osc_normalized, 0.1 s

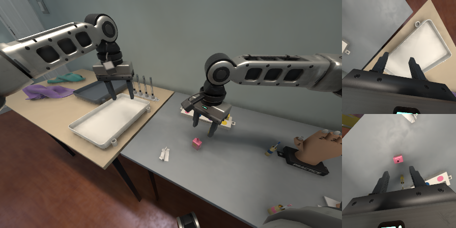R 356 -210 101, 0 0 -100, 89 46 0, 55. L 538 51 172, 0 0 -100, 17 98 0, 56. Base. Head -16 41. Camera 121 -23 407, 73 -21 -65, -27 -96 0

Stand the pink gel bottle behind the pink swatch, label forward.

[-0.007, 0.014, -0.020, 0.000, -0.011, -0.013, 0.00, 0.000, 0.000, 0.000, 0.000, 0.000, 0.000, -0.02, 0.000, 0.000, 0.000, 0.000, 0.000]
